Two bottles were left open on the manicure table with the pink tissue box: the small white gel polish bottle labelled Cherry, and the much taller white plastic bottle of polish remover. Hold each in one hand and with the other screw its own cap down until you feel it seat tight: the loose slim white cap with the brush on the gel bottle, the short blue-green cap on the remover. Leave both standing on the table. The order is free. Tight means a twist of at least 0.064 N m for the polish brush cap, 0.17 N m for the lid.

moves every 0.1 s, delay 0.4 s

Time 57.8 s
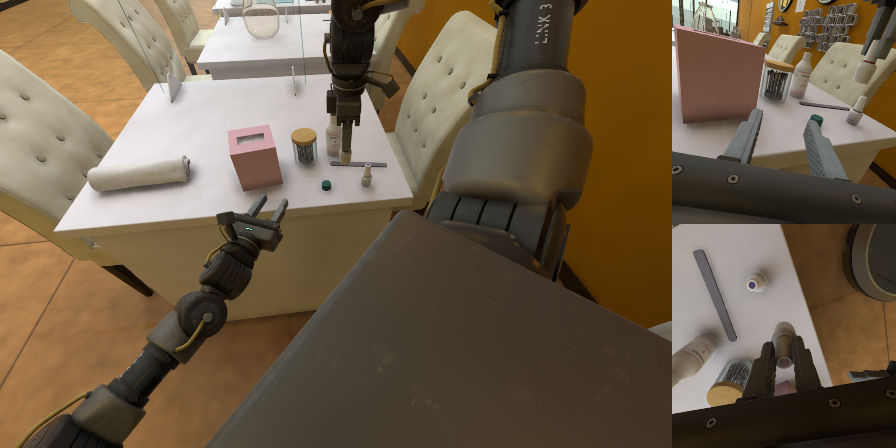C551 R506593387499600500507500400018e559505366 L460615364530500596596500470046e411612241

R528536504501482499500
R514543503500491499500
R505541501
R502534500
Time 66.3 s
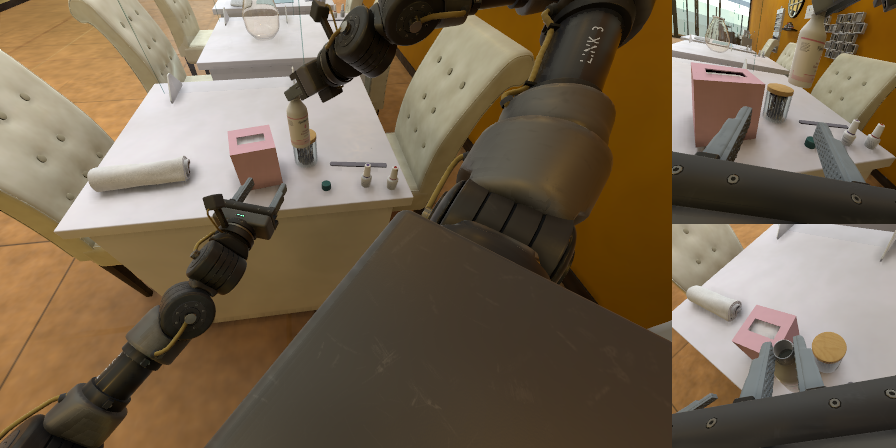C551 R472567394433557547558500582021e578511360 L459600361523500597597500477068e406609242

R489528477500488501500 L500500500
R494516487
R498505495500498500500
hold
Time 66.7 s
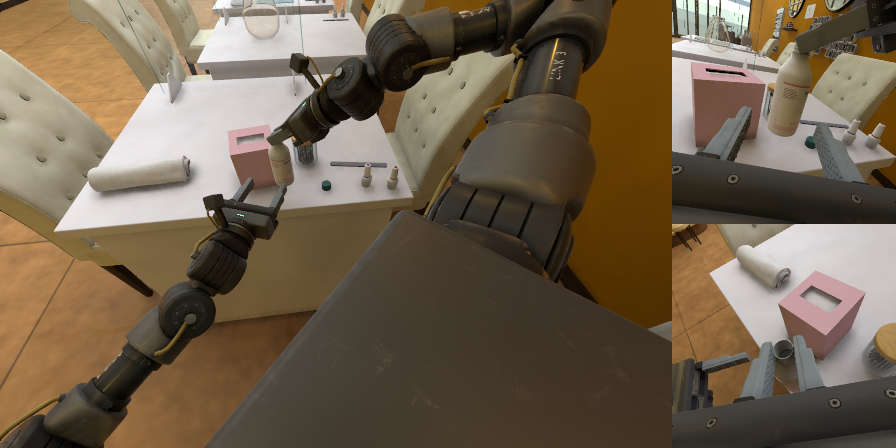C551 R462584376422558525531500595021e576523366 L459600361523500597597500477068e406609241

hold
hold
hold
R500500500
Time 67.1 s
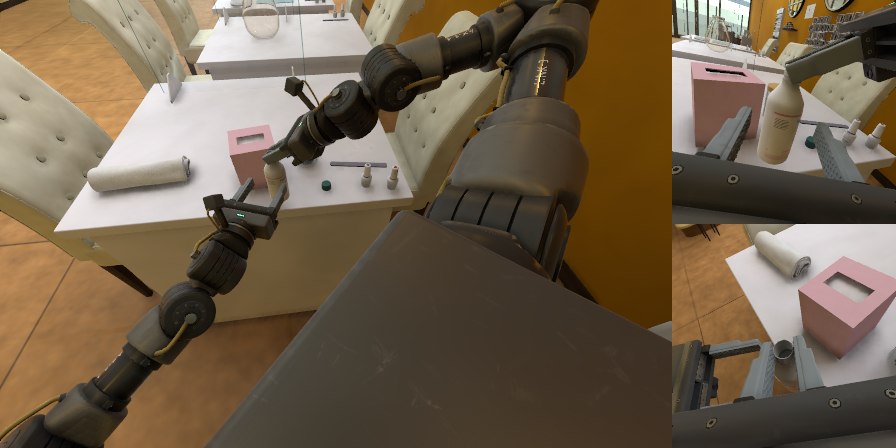C551 R460589371420557519523500597021e574528369 L459600361523500597597500477068e406609241

R500501500
hold
hold
hold
